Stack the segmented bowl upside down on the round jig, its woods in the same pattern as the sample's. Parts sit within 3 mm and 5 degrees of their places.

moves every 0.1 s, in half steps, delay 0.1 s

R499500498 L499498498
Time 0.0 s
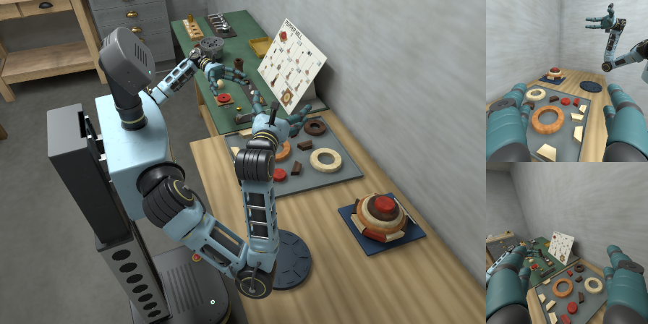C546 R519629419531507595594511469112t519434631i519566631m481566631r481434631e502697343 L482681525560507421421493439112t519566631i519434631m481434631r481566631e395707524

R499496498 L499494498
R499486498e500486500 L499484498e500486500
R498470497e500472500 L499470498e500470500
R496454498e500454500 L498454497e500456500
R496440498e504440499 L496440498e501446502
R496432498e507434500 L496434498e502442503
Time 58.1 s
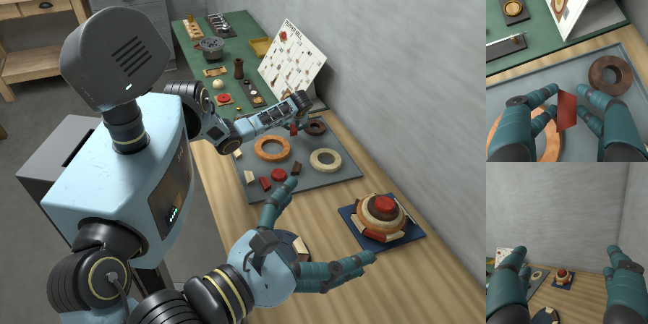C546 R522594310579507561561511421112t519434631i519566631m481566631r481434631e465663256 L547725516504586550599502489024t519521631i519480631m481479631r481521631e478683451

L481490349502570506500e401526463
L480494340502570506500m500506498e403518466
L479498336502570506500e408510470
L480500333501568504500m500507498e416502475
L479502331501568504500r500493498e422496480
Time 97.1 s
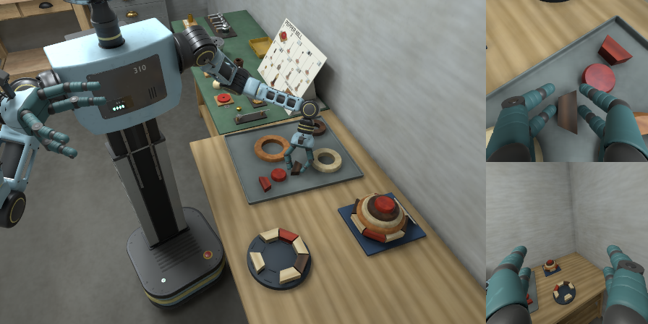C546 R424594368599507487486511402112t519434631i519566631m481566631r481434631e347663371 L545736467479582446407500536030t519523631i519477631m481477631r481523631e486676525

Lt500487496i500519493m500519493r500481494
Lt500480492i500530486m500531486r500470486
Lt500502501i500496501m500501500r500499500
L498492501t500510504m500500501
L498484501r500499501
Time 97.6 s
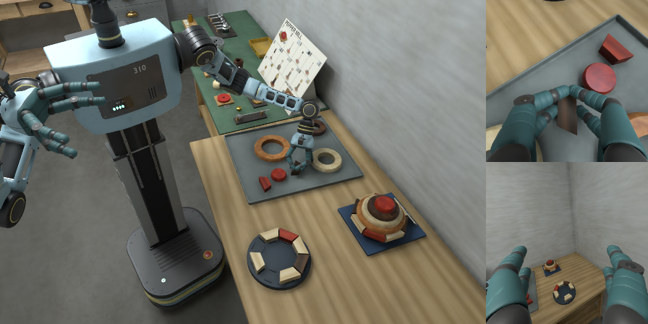C546 R424594368599507487486511402112t519434631i519566631m481566631r481434631e347663371 L545736467479582447407500536000t519510627i519495625m481480631r481521631e487676525

L498472501m500501500
L498462501i500497501
L498462501m500502499
L498468501m500503499r500497499
hold
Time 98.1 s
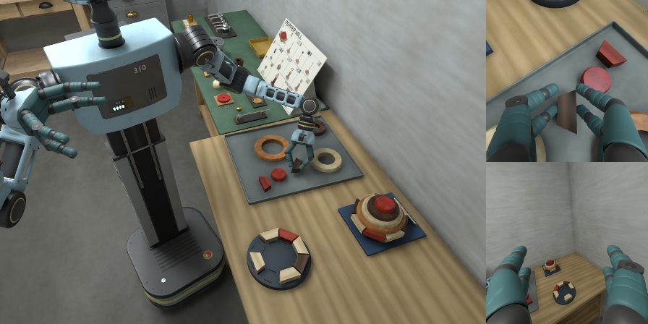C546 R424594368599507487486511402112t519434631i519566631m481566631r481434631e347663371 L545730467480582447406500535024t519520631i519480631m481478632r481522632e486675527

Lm500503499r500496499
hold
Lm500504499r500496499
hold
Lr500496498
L494494492m500505499
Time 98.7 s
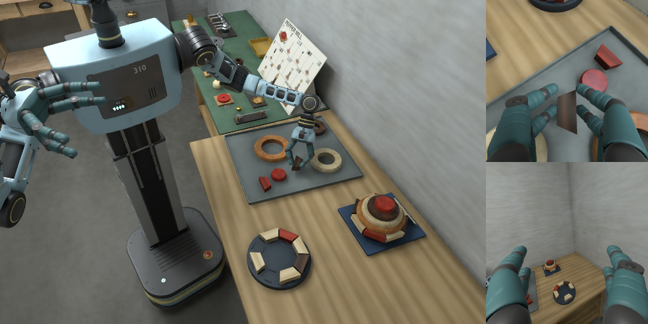C546 R424594368599507487486511402112t519434631i519566631m481566631r481434631e347663371 L545729467479582447407500536024t519520631i519480631m481478631r481521632e486675527

L488484479r500495498
L477474455499502503500
L465468430501504504500m500505498
L453468404502504506500r500495499
L442474380503504508500m500506498
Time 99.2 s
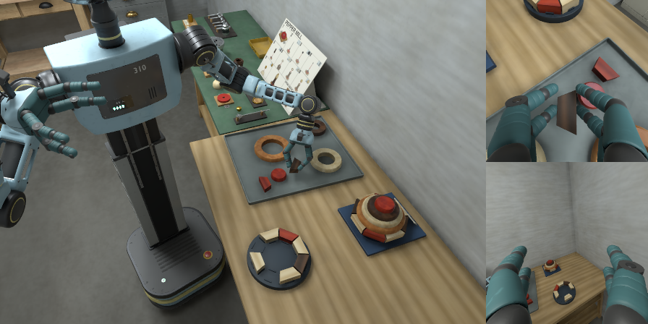C546 R424594368599507487486511402112t519434631i519566631m481566631r481434631e347663371 L540724457477582447407498537024t519520631i519480631m481479631r481521631e487676525

L432482365503504508500
L429488357503504508500
L428494356502504506500r500494499
L428496353502504506500m500506499
L428498353502504506500e510528404
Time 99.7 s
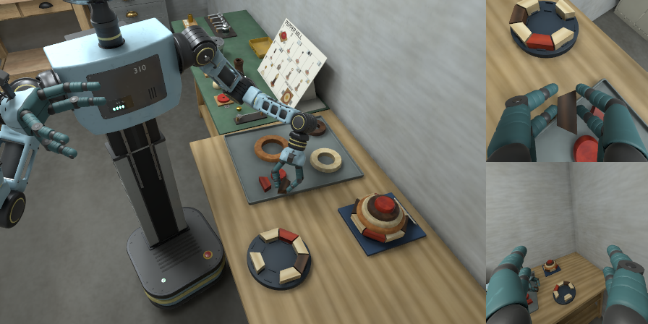C546 R424594368599507487486511402112t519434631i519566631m481566631r481434631e347663371 L526723428471582451408492539024t519520631i519480631m481479631r481521631e491681512

L428498353502504506500m500507499
L427502354502504506500r500493499
L426502352502504506500r500493498
L431504361502504506500m500507498
L438506375502504506500
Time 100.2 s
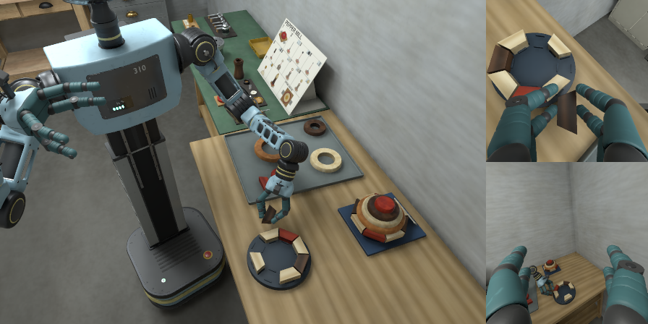C546 R424594368599507487486512402112t519434631i519566631m481566631r481434631e347663371 L513723401467582453410487541024t519520631i519480631m481479632r481521632e492684495

L449506399501504504500r500493498
L463506426502504503500
L476504453
L487502477m500508498
Lr500492498
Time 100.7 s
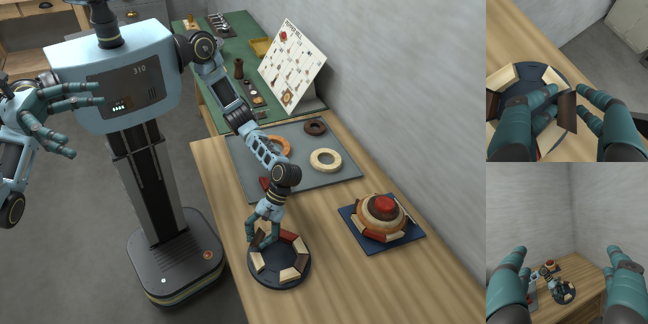C546 R424594368599507487486512402112t519434631i519566631m481566631r481434631e347663371 L505725383463582456411483544024t519520631i519480631m481479632r481521631e491684476

Lm500508497
hold
Lr500492497
hold
hold
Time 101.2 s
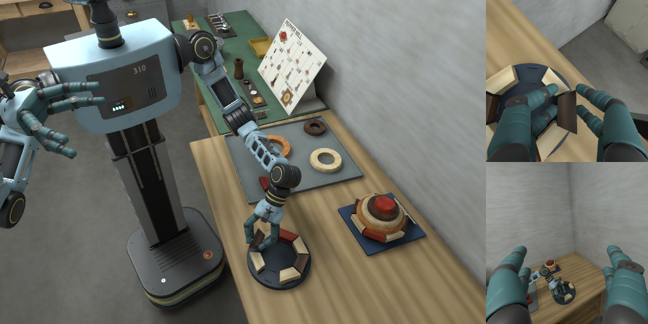C546 R424594368599507487486512402112t519434631i519566631m481566631r481434631e347663371 L505725383463582455411484543024t519520631i519480631m481479631r481521631e491684476

hold
Lm500509498r500491498
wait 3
Lm500509497
Lr500491497
L499498503
hold
L499506503m500510497
L500520500498498501500
L500530500
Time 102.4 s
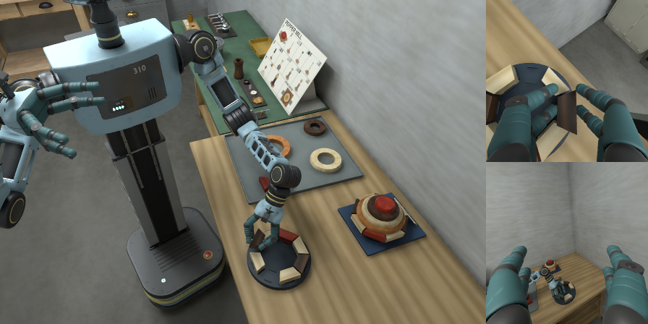C546 R424594368599507487486512402112t519434631i519566631m481566631r481434631e347663371 L505725383463582455411484543024t519520631i519480631m481479631r481521631e491684476

L500532500r500490497
L500526500
L498520501
L501512502499500498500
L506506501498500497500
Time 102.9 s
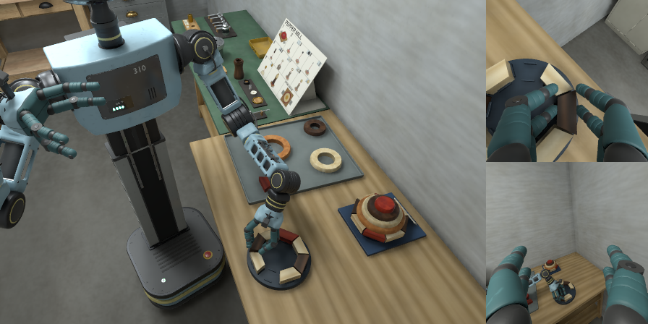C546 R424594368599507487486512402112t519434631i519566631m481566631r481434631e347663371 L505731382463581455411483543024t519520631i519480631m481479631r481521631e490684476

L506504501495500489500
L499506503490500478500m500511497
L493508504487500473500
L492504506
Lt500507500i500493500m500503498r500497498
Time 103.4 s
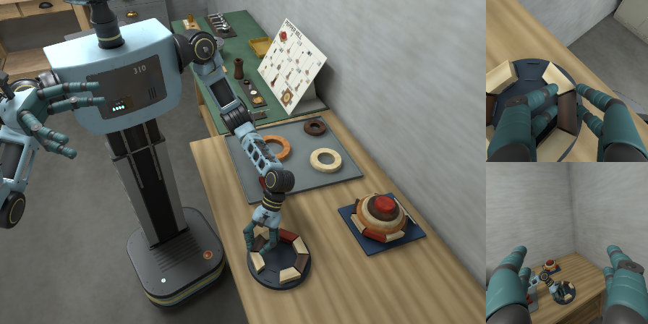C546 R424594368599507487486512402112t519434631i519566631m481566631r481434631e347663371 L505733382472582450410496543024t519520631i519480631m481480631r481521631e489685479

L497500502498500497500m500502498r500498498
Lm500501498r500499498
Lm500500499r500499499
Lm500499499r500500499
Lm500498500r500501500
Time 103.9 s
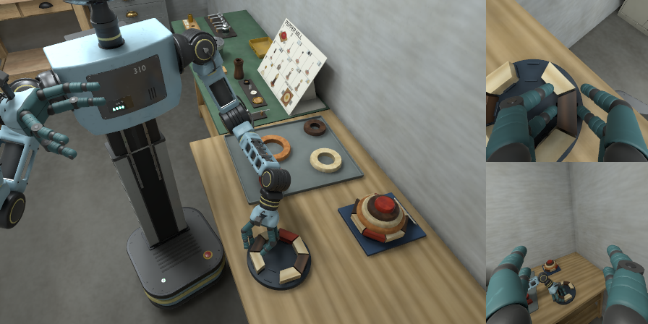C546 R424594367599507487486512402112t519434631i519566631m481566631r481434631e347663371 L505733383474582449410499544037t519527631i519473631m481478630r481522630e488686481

Lm500498500r500502500
Lm500497501r500503501
Lm500497501r500504501
Lm500497501
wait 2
L499490503
L499480503
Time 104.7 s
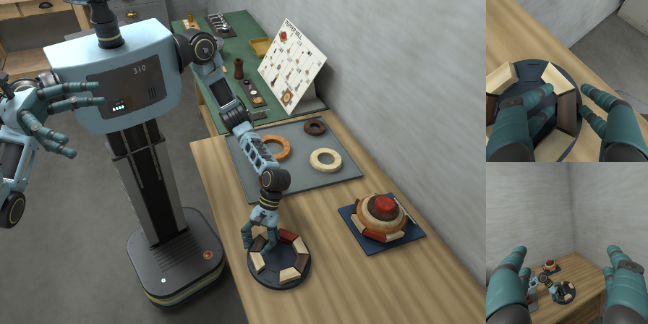C546 R424594368599507487486512402112t519434631i519566631m481566631r481434631e347663371 L505733383474582449410499544038t519527631i519473631m481473631r481527631e488686481

L499466503
L501458504500498500500
L503462527500490500500
L509472554502478499500
L516482593503466498500
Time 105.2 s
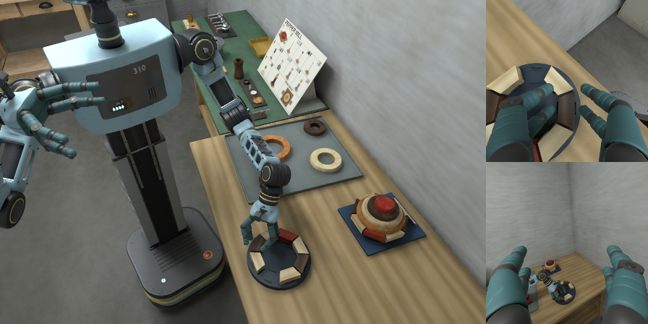C546 R424594367599507487486512402112t519434631i519566631m481566631r481434631e347663371 L505726384476582449409499541038t519527631i519473631m481473631r481527631e488686485

L521488621503456498500
L523494639503454498500
L522498644504454499500
L524502645506456498500
L524504645506458498500
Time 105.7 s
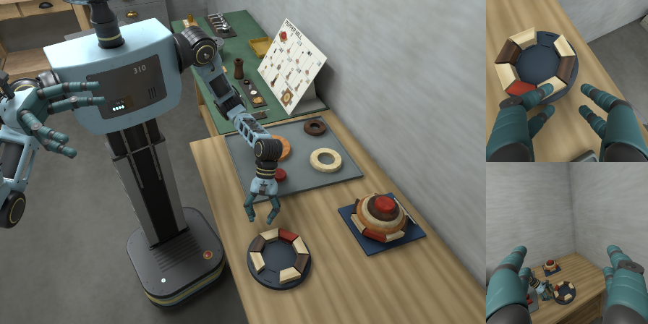C546 R424594368599507487486511402112t519434631i519566631m481566631r481434631e347663371 L509724409493584446401499512038t519527631i519473631m481473631r481527631e478687510

L526506646506456498500e422472603
L523508643506456501500
L521510633506456501500
L519512615506460501500
L514512587506468498500
